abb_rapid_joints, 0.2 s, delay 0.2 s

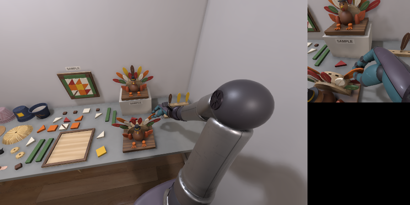R joints 55 19 30 122 88 35 -74, 510 -43 139, 23 66 -72, 96 -28 6, 0, tips 15 38 124, 24 51 126, 9 53 126, -10 43 56, -22 42 51. Torso joints 546. Base. Head -20 40. Camera 21 124 682, 72 -26 -64, -34 -94 0
MoveAbsJ [54.8,19.2,29.6,122.4,88.0,34.6,-74.2], vmax, fine, tool0;
g_MoveTo 0.0;
Set_thumb [14.6,37.6,123.7];
Set_index [23.8,51.5,125.7];
Set_middle [8.6,52.8,125.7];
Set_ring [-10.0,43.3,55.8];
Set_little [-21.7,42.0,51.1];
Set_torso [545.9];
Set_base [0.0,0.0,0.0];
Set_head [-19.6,39.9];

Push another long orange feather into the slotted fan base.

MoveAbsJ [54.8,19.1,29.6,122.5,87.8,34.7,-73.9], vmax, fine, tool0;
g_MoveTo 21.7;
Set_thumb [15.4,26.7,123.8];
Set_index [23.4,65.1,125.6];
Set_middle [8.0,64.6,124.6];
Set_ring [-10.0,39.3,59.8];
Set_little [-21.7,42.0,54.1];
Set_base [0.0,-0.1,0.0];
Set_head [-19.4,40.0];
